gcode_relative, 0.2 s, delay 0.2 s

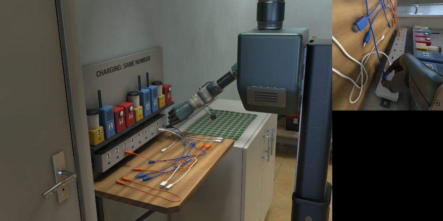R 562 -381 65, 77 3 -64, -2 100 3, 4, tips 16 34 124, 16 61 125, 7 45 62, -10 43 56, -22 42 51. Base. Camera -146 1043 625, 43 -85 -29, -90 -44 -3

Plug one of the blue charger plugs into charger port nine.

G91 G1 X2.6 Y0.0 Z0.1 A0.0 B0.0 C0.0 S0.0
